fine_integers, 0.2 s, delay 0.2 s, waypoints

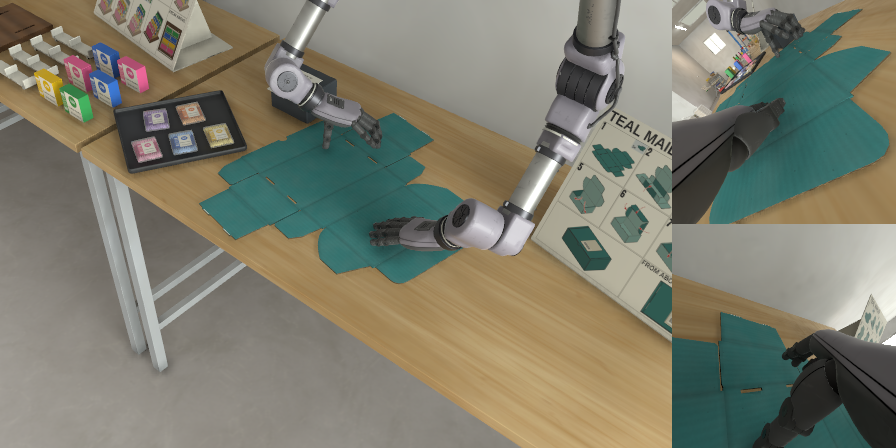R -27 -283 851, -13 16 -98, -64 74 21, 96, tips 15 -12 123, 26 105 124, 5 106 125, -16 106 122, -40 102 103. L 125 37 798, 0 -9 -100, 2 100 -9, 32, tips 55 -104 74, 30 -144 96, 5 -156 99, -20 -145 97, -44 -123 85. Base. Camera 1069 679 1915, -55 -50 -67, -68 73 0
-2740,-28350,85147,10718,-28626,-2977,9600,1506,-1207,12306,2593,10549,12441,500,10639,12530,-1611,10625,12172,-3973,10206,10316,12472,3694,79771,-307,-31381,1433,3176,5509,-10351,7435,3041,-14417,9600,500,-15638,9857,-2016,-14524,9708,-4447,-12294,8462,0,0,0

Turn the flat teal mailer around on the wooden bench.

-2602,-28435,84328,10706,-28633,-2965,9600,1499,-1201,12307,2591,10539,12445,500,10631,12533,-1610,10615,12175,-3972,10200,10320,12466,3667,79136,-383,-31451,1191,2945,5519,-10459,7446,3042,-14372,9604,500,-15028,10510,-2012,-14431,9828,-4422,-12384,8405,12,-10,2
